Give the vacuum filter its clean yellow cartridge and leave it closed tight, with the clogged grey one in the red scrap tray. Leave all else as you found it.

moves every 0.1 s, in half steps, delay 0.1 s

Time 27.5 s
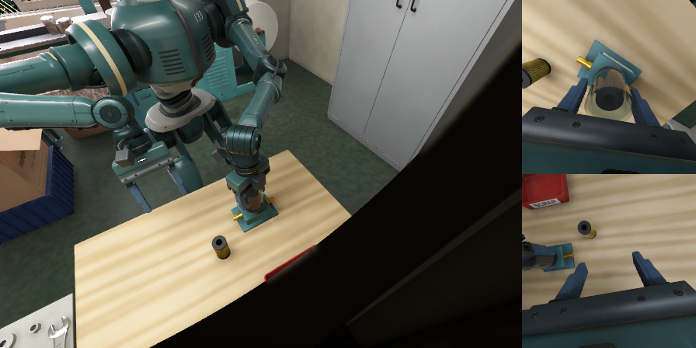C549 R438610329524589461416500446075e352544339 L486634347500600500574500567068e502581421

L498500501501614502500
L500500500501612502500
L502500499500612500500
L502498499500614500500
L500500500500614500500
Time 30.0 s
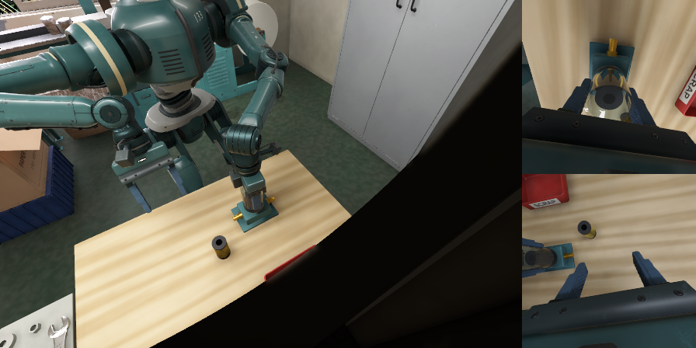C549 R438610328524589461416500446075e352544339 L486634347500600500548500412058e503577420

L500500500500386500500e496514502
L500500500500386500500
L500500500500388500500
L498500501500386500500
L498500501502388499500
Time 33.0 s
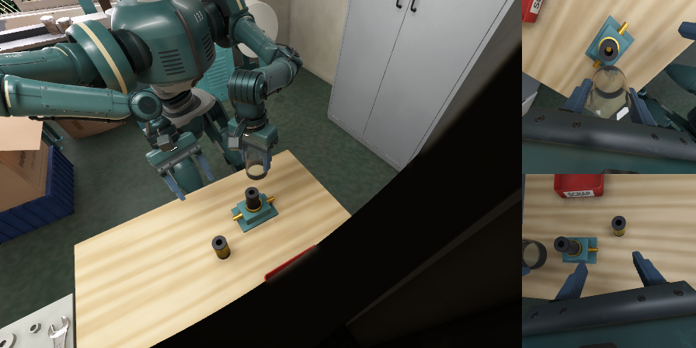C549 R457612340537585462428501431075e374533333 L491610361500600499419501559058e516578429

R584524545493474490500 L534500588503522501500e579460579
R575528533494476492500 L528500573501518502500e560466568
R558528517494480492500 L517500550501512502500
R540526504495486494500 L507500523503506501500
R523518497497492495500
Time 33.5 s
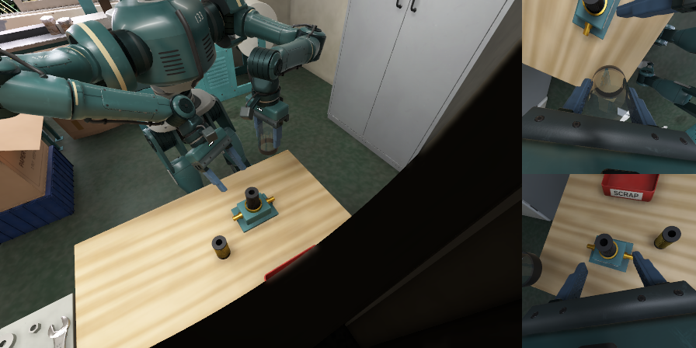C549 R478619351552579467445500416075e398536331 L499610382500600499431501572058e534572447

R509508495499496498500
hold
hold
R502504499500500500489
R514518488
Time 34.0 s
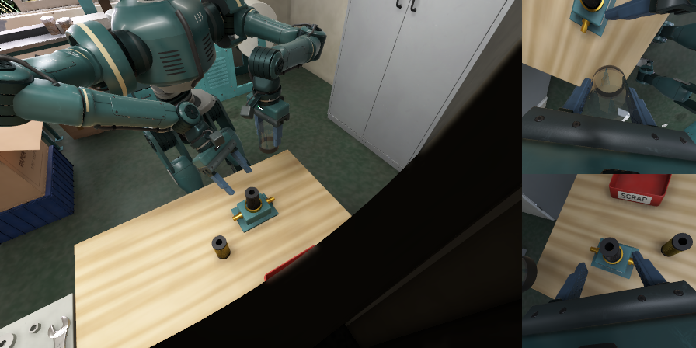C549 R481621351554578468449500414075e400538331 L499610383500600500432500573058e534571447

R528534479e536504504
R530540476500502500500e550494510
R520526486e536492509
hold
hold
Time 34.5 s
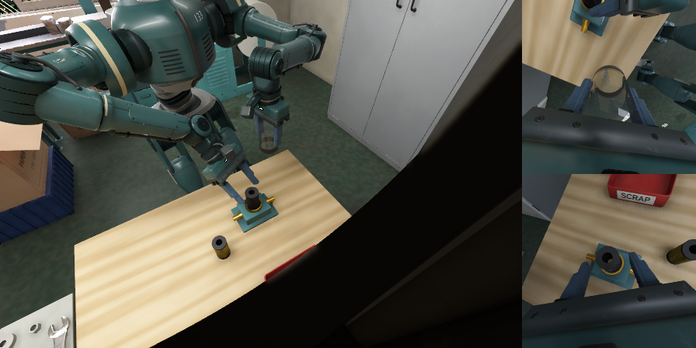C549 R486628346554577467448500414064e408538332 L499610382500600500431500573058e534571447

hold
L500500500
R498496501500500500511
R486480507
R472462515
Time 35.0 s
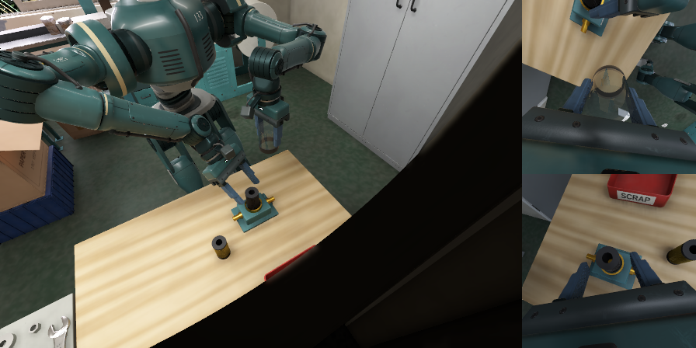C549 R486627347554577467448500414072e408538332 L499610382500600500431500573058e534571447

R454448515501504502500
R439444509501508502500
R423454486501510502500
R416472462502512504500e393482505
R414486445502512504500e385494512
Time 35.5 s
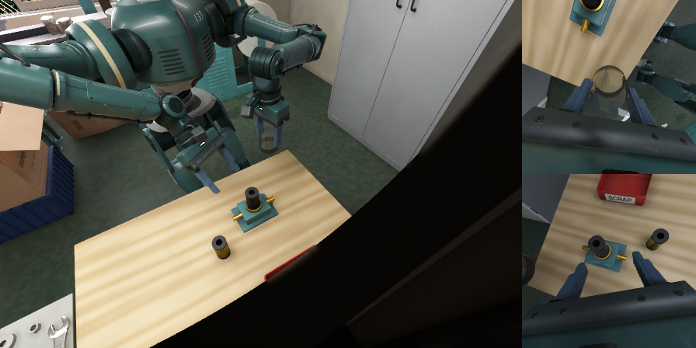C549 R470615346552578465443500418075e392529333 L499610383500600500431500573058e534571447

R418492441502512504500
R420496440502514504500
R423496443502512504500
R432498451502510504500
R448498464501508502500e428530526
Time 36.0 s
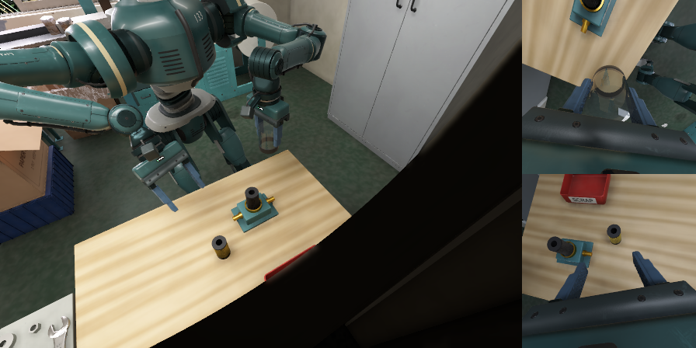C549 R448613331545580462435501424075e361533338 L499610382500600500432500573058e534571447

R468500478e462516517
Re489504505
hold
hold
hold
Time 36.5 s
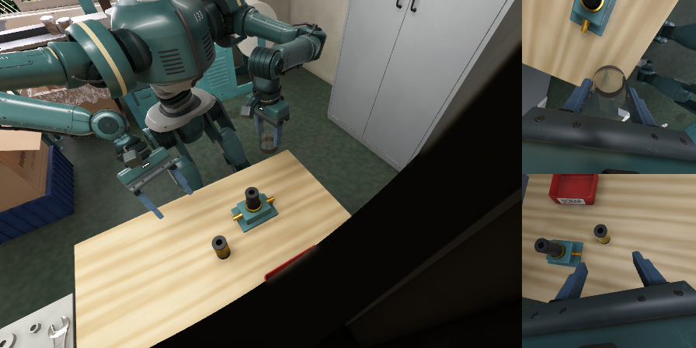C549 R443613328544581460433500426075e351538341 L499610382500600500431500573058e534571447

R497498499500502500500
R495500494500504500500
R489500488500506500500
R485500483499508498500
R483502480498512496500e472534507
R480506479500514496500e473546509
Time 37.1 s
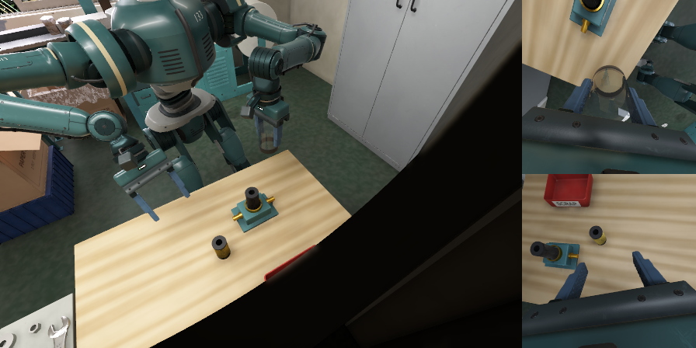C549 R440613325542580458430501429075e348539342 L499610382500600500432500573058e534571447

R480510479501514497500e469552509
R484512481503514496500e475558508
R492518488504512494500e477566507
R501522497504510494500e487576502
R512524505506508495500e498586501 Le500502500
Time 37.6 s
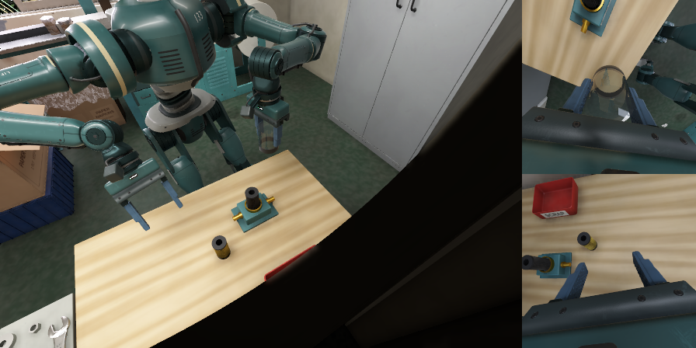C549 R436616320540580455421505438075e341554345 L499610382500600500431500573058e534571447

R524526512507504496500e512590496
R542522521506498495500e525588492
R554520531506492495500e541580488
R562516538505488497500e550572483
R570510545502486499500e563566479
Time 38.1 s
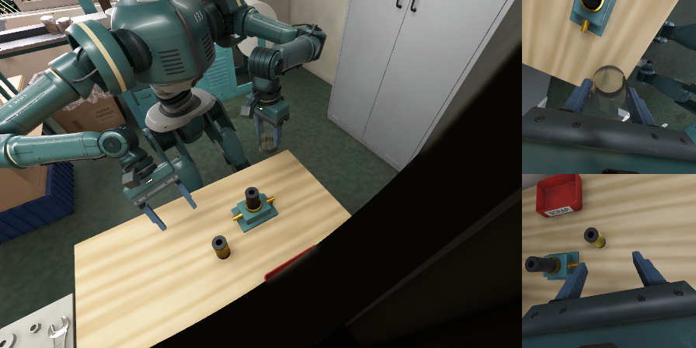C549 R444623325543580459421512440075e345576343 L499610382500600500432500573058e534571447

R575502549499482498500e572554479
R576494551497480499500e576542477
R574490552494478501500e580530477
R568486550492478502500e579520480
R560484548489480501500e574510482
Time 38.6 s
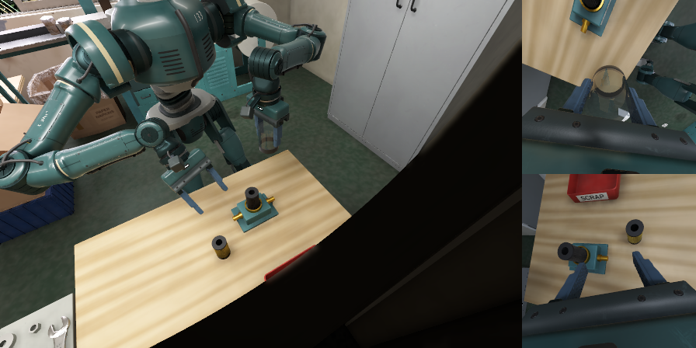C549 R464623338550580466432511427075e365590337 L499610382500600500432500573058e534571447

R551484543489480501500e564504485
R544484538490482503500e558498486
R533486530492486502500e550496492
R525488523492490502500e537496492
R514492515494494501500e524496494
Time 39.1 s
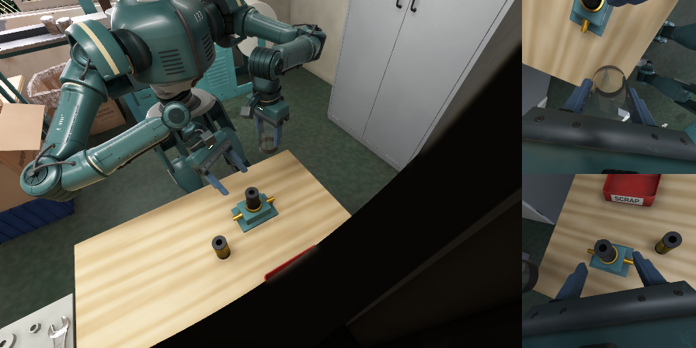C549 R477619348553578468445503416075e382591334 L499610382500600500431500573058e534571447

R508496507497496499500
R504498503500498500500
hold
hold
hold
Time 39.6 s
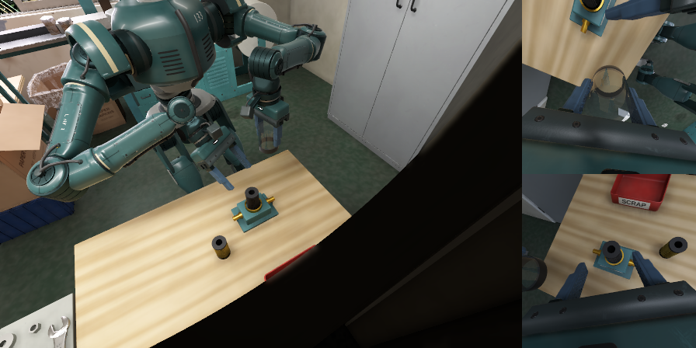C549 R479618350554578467448500414075e386590333 L499610382500600500432500573058e534572447

R506516495500500500489
R515534486
R523550479500502500500
R530554476
R531554477
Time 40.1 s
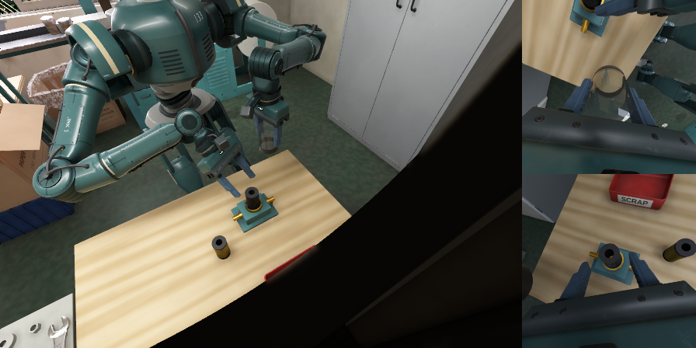C549 R483626347554578467447500415064e386593334 L499610382500600500431500573058e534572447

R530548480499500498486
R523536484
R517526489
R511514495
hold
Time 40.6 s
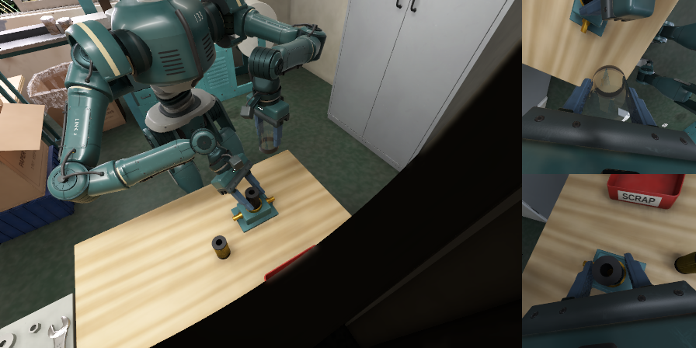C549 R489636343554577466447500415050e389597336 L499610382500600500432500573058e534572447

hold
R498500501500500500480
hold
hold
hold
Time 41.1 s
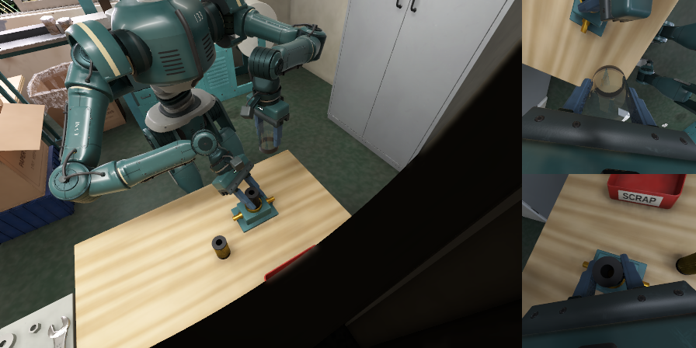C549 R489636343554577466447500415038e389598336 L499610382500600500432500573058e534572447

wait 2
R500476500500500500490
R502452495
R511436478500502500500
R523436457500506500500e523464484
R539454435500506500500
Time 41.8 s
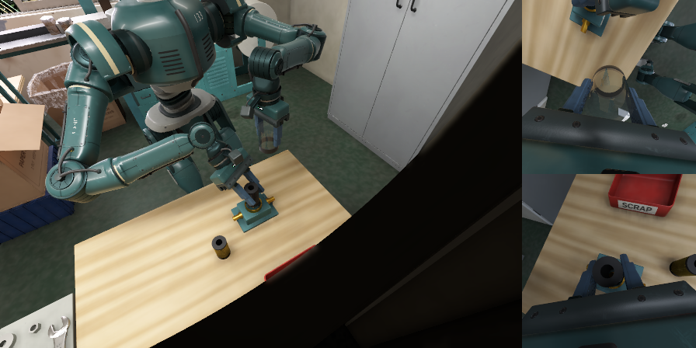C549 R490628341554577466447500415037e391595335 L499610383500600500432500573058e534572447

R549476416500506500500
R555492406500508500500
R555498405500508500500
R555500405498508501500
R555500405497508499500
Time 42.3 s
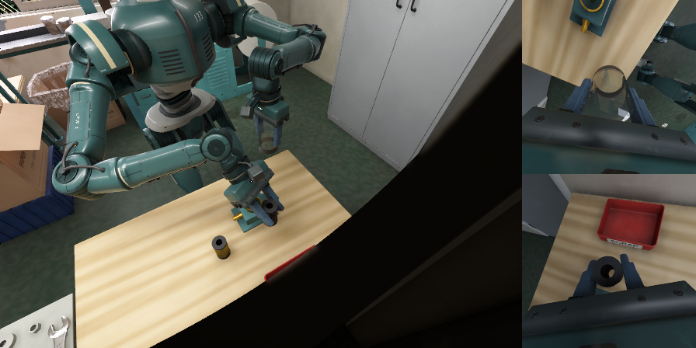C549 R503621319551578464441501419037e401589333 L499610382500600500431500573058e534571447

R555504406499510498500
R554512407499510498500
R550528414498508501500
R542544429498506501500
R526554455497504499500
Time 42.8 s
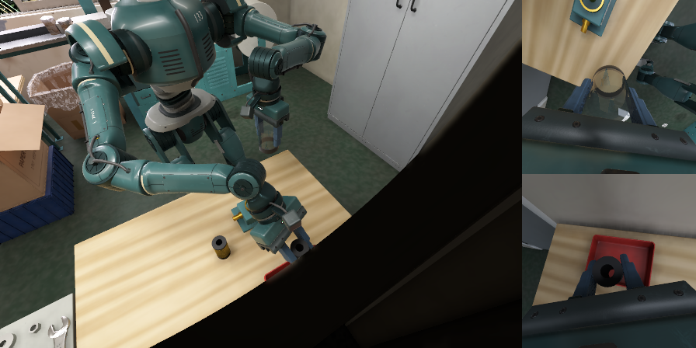C549 R516624295548578460435500424037e418586337 L499610382500600500431500573058e534571447

R511552478
R504534494499502498500
R502514499500502500500
R500502500
hold
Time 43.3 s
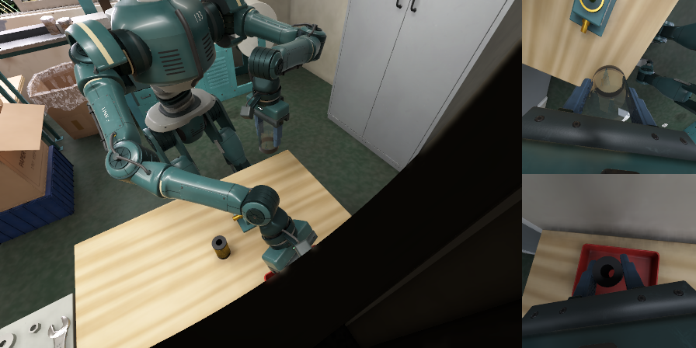C549 R520634288547577458433500426037e425588341 L499610382500600500432500573058e534571447

R498502501
R499518503
R497534504
R496546502
R498546501
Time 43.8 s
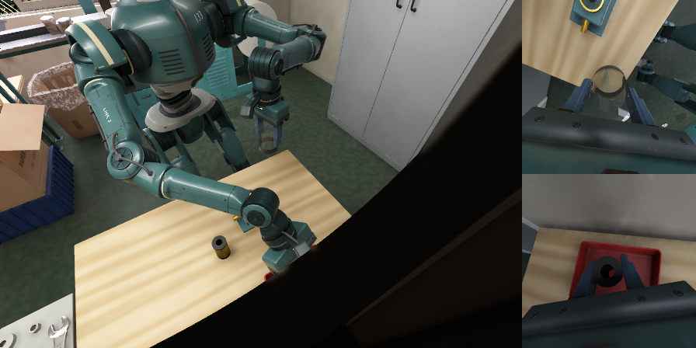C549 R520637289547577458433500426037e425589342 L499610382500600500431500573058e534571447

R501538502
R500524500500500500515
R500512500
hold
hold
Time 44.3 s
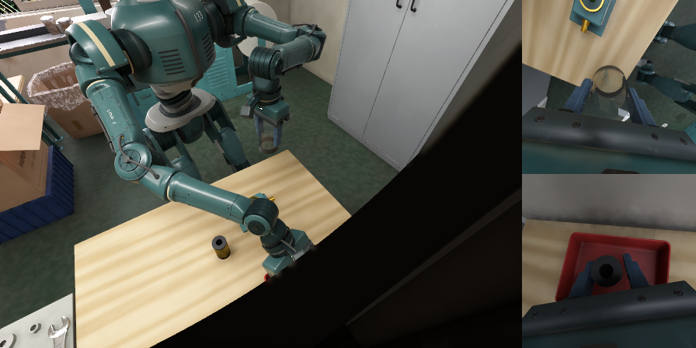C549 R519646289547577458433500426051e427592344 L499610382500600500432500573058e534571447

hold
hold
R486480512500500500508
R472458524
R458440533501502502500
R449434537504504503515
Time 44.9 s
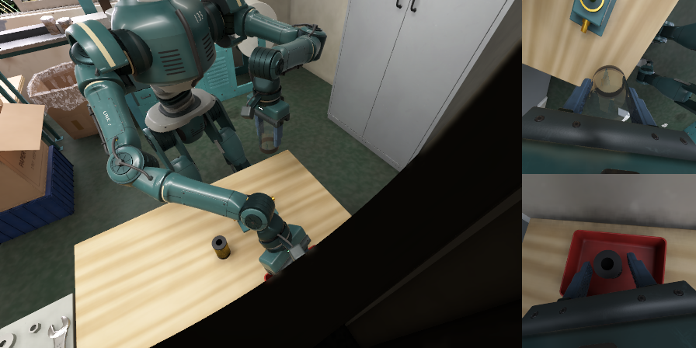C549 R517642291547577458433500426060e421592341 L499610382500600500431500573058e534571447

R436438542505504504500
R420450545507506505500
R411470546508508507500
R404484545508508507500
R401492544508508507500
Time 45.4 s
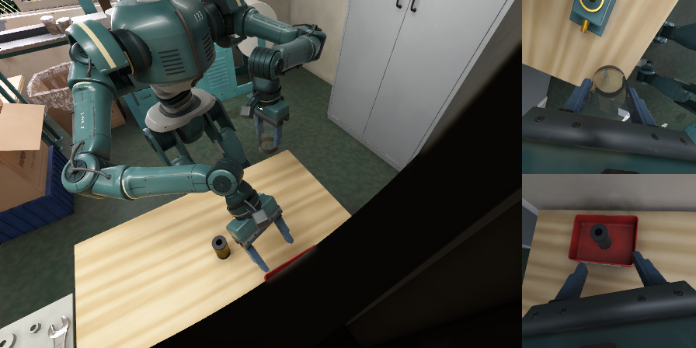C549 R499628303542581459430500429075e402590334 L499610382500600500432500573058e534571447

R400496542506508508500
R400500542506508508500e419482496
R402502541508506507500
R410512535508506507500
R425524525505506506500
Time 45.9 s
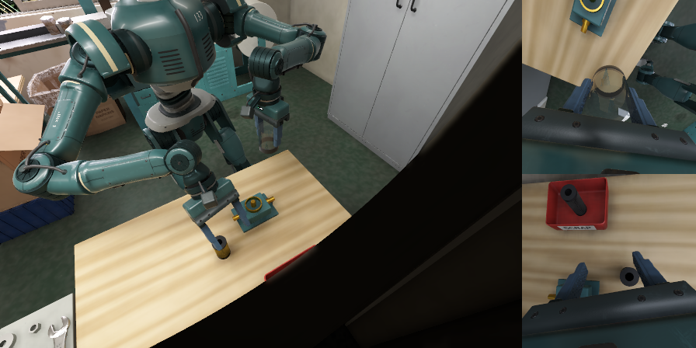C549 R473627314535585461425500434075e379587332 L499610382500600500431500573058e534571447

R454532512505504504500
R482534500
R495522496
R499508498
hold
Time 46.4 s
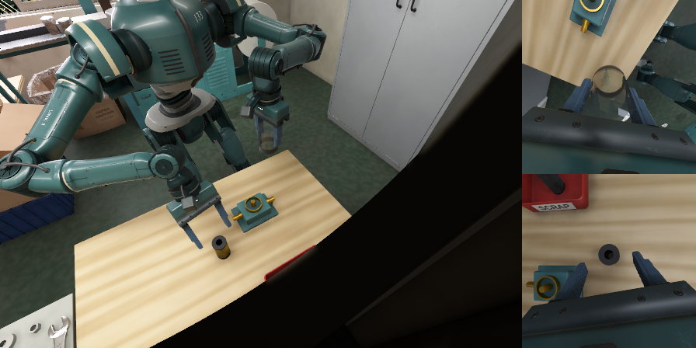C549 R462634317531587463423500436075e371586334 L499610382500600500431500573058e534571447

hold
R505518493500500500489
R511536486
R515548481
R517550480500500500486
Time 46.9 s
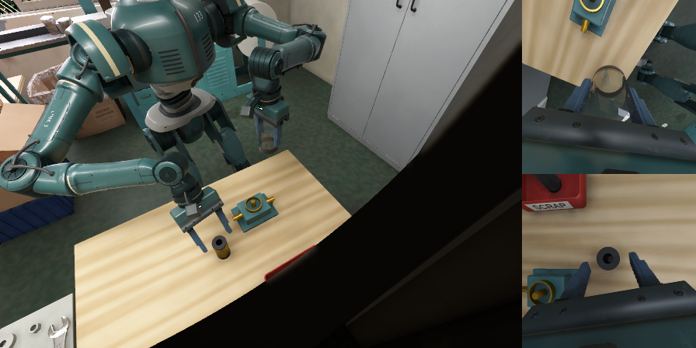C549 R464639315531588463423500436064e372588334 L499610382500600500431500573058e534571447

R516542483
R512530487
R506516495
hold
hold
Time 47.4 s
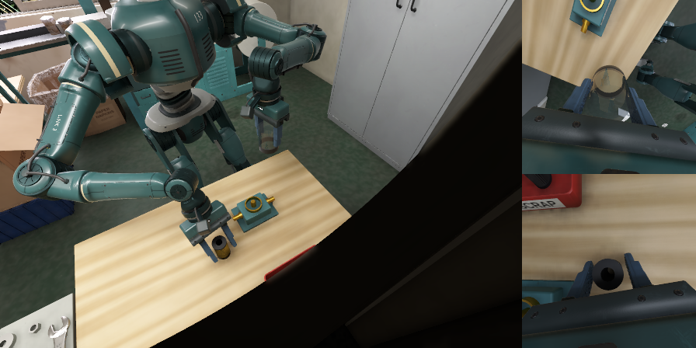C549 R467647311531588463423500436051e375592335 L499610382500600500432500573058e534571447

R498498501499500498480
hold
R499500498
hold
hold
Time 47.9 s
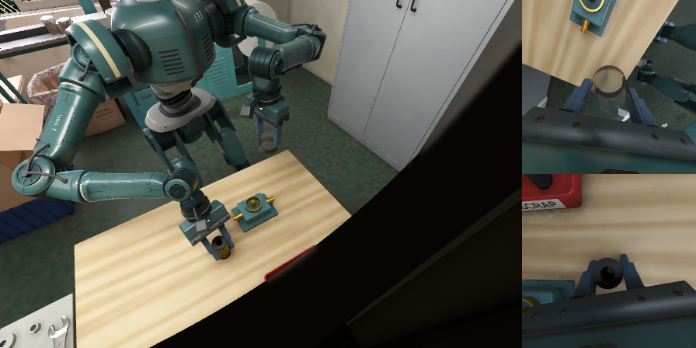C549 R466647311531587462423500436037e375592335 L499610382500600500432500573058e534571447

hold
R500500500500500500492
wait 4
R500476500
R500448500
R504422503500494500500
R508412512501486502500
R522416529501480502500
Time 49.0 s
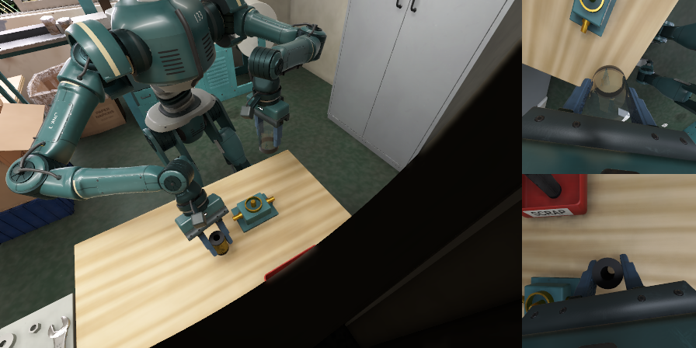C549 R467637312532587463424500435037e374589334 L499610382500600500431500573058e534571447

R534428550500480500500e529480487
R547454570500482500500
R555476582500480500500
R559494584500480500500
R558508583500482500500
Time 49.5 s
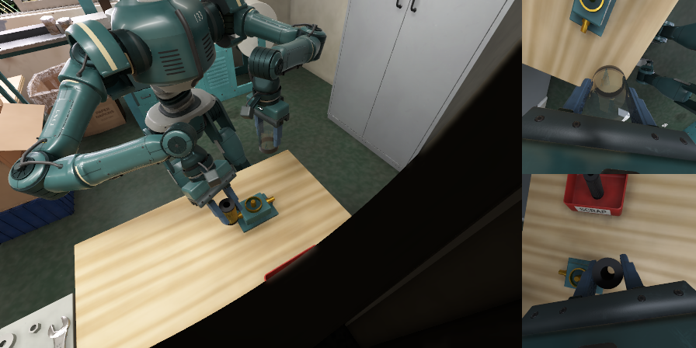C549 R477621326538587469437500423037e383586331 L499610383500600500431500573058e534571447

R550522571500484500500
R540530556501488497500
R522534534501492497500
R508534516
R503520505
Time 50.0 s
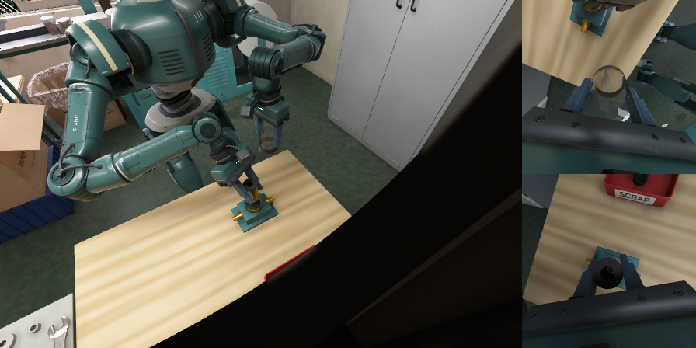C549 R489627342542587474447500415037e395592334 L499610382500600500432500573058e534571447

hold
R500500500
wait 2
R497504499
R494508501
R495510503
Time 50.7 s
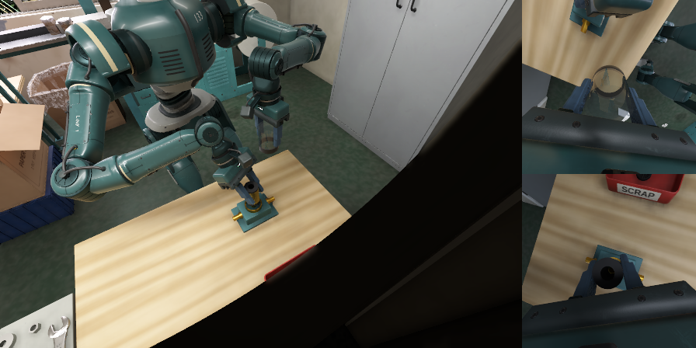C549 R489630343542587475447500415037e395593334 L499610382500600500431500573058e534571447

R498510501
R500510500
R500512500
R500514500
R499514498
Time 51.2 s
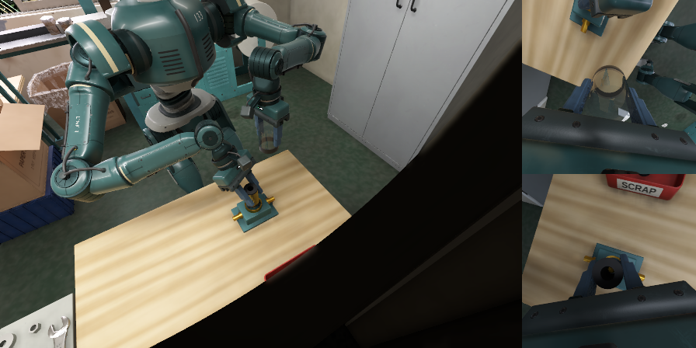C549 R488633343542587475448501415037e394594335 L499610383500600500431500573058e534571447

R497512499
R498512501
R497512499
R499512498499500503516
R499508498
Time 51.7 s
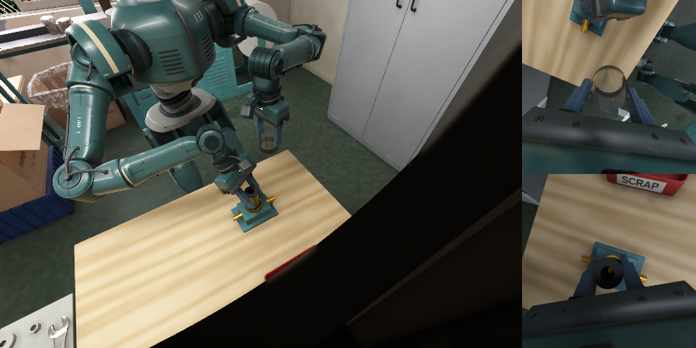C549 R488636343542587475448501415037e394595335 L499610382500600500431500573058e534571447

hold
hold
hold
hold
R490478507500500500508
R478454514
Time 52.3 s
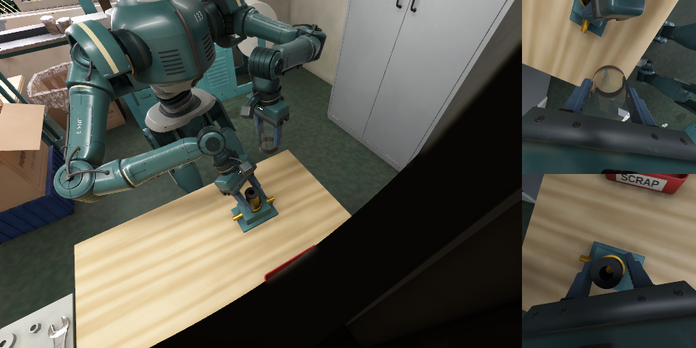C549 R488637343541587474448500415053e394596336 L499610382500600500432500573058e534571447

R465436516e481470485
R455430514500502500515e476464483 L498500496
R442436501501512502500 L492500475500496500500
R428446487501520502500 L483500453500492500500
R418460472503526501500 L473500430499488498500
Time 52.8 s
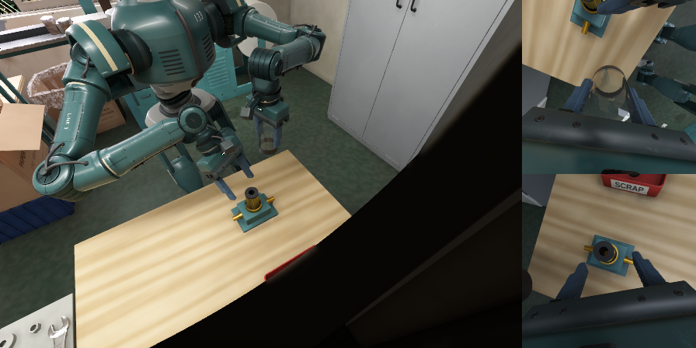C549 R478622346540587473444500417076e388589332 L499610380500600500431500572058e533571445

R411468462504528503500 L469500417499486498500
R406476456502528504500 L466500407498484501500
R407480455502526504500 L467502405498484501500
R412484455502526504500 L470510414497484499500
R417486457502526504500 L472520429497486499500
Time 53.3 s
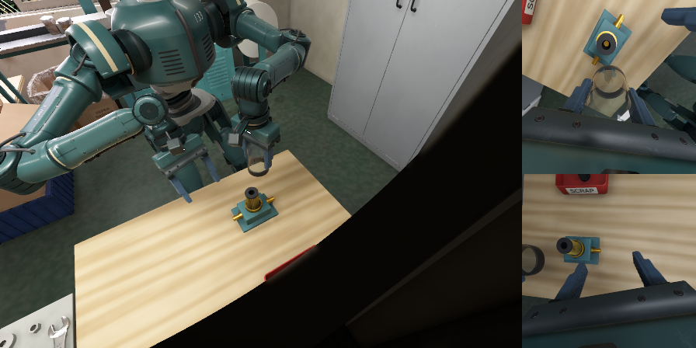C549 R455613337532588466426500433076e368579333 L491610359499600501422499562058e517568428

R427488463501522502500 L483528453497490499500
R442490471501516502500 L491530473499494498500
R469494484501510502500 L496520488500496500500
R490498494
hold
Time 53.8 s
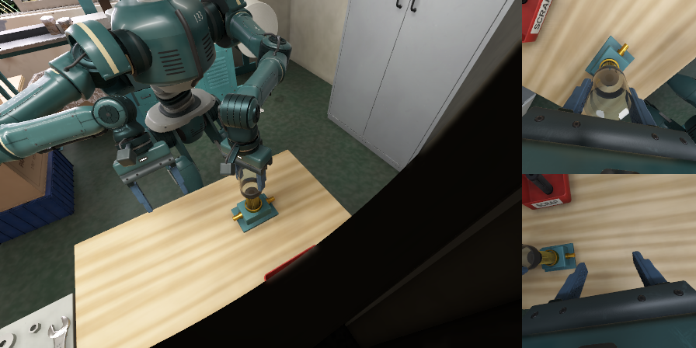C549 R438610328525589462416500446076e351570338 L486616347500600500417500556058e505568420

hold
L500518500
L500540500
L499556503
L499556503
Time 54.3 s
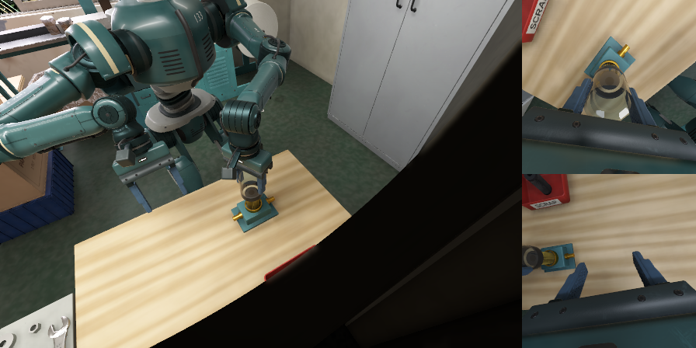C549 R438610328524589462415500447076e351570338 L486621347500600500417500555058e505570420

L500548500
L500538500
L500526500
L500520500
L500510500
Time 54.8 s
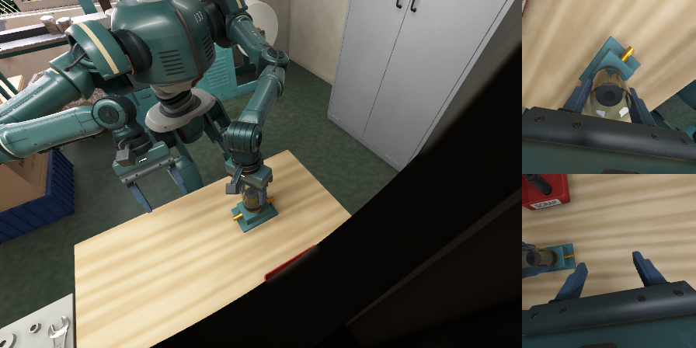C549 R438610328524589462415500447076e351570338 L486632347500600500417500555058e504576420

hold
hold
L500504500500540500500
L499504498500582500500
L499504498500604500500
